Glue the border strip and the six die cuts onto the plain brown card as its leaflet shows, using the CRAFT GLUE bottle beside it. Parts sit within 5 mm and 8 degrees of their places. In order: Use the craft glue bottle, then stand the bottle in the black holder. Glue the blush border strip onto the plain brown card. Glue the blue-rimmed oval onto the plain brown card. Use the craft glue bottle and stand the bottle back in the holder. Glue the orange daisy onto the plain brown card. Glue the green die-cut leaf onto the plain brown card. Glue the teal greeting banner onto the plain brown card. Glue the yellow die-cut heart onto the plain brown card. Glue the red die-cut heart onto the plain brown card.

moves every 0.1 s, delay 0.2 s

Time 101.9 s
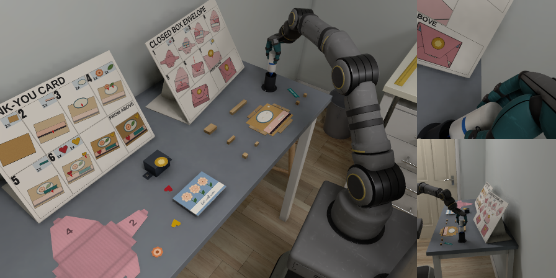C544 R560665523500600500461500592024t513519604i517556605m504556605e592616424

Rt500499500i500501500m500501500
Rt500499500i500501500m501502500
Rt500498500i500502500m500502500
Rt500498500i500502500m500503500
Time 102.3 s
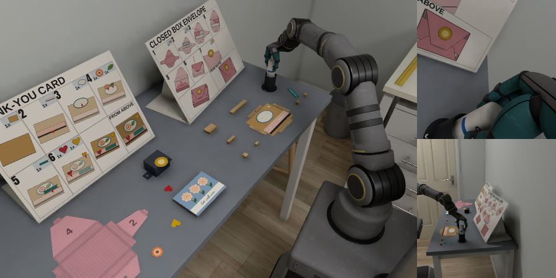C544 R560671523500600500461500592026t513518604i518557605m504557605e592616424

Rt500495500i500506500m500507500
Rt500496500i500506500
Rt500498500m500504500
hold
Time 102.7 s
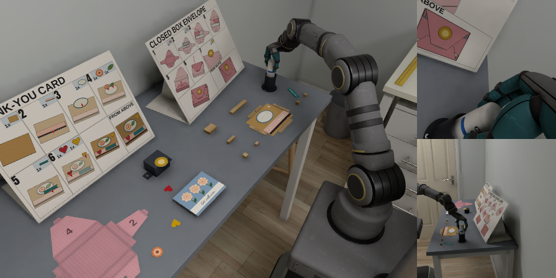C544 R560671523500600500461500592033t513515604i518560605m504561605e592616424

Ri500501500
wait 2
R500490500
R500479500
R500469500
